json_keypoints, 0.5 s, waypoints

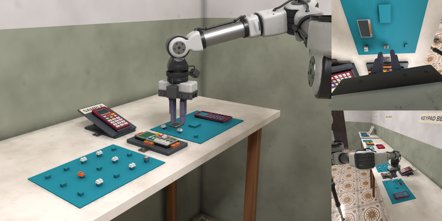R 697 -67 52, 0 0 -100, -98 -19 0, 20. Base. Camera 75 740 386, 61 -74 -29, -77 -64 -1
{"arm": {"points": [697.7, -66.8, 171.9, 717.0, -62.9, 51.8, 677.4, -70.6, 51.9]}, "base": [0.0, 0.0, 0.000]}

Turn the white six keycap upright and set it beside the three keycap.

{"arm": {"points": [699.5, -78.6, 149.9, 719.1, -78.2, 29.8, 678.8, -78.4, 30.0]}, "base": [-0.3, -0.3, 0.000]}
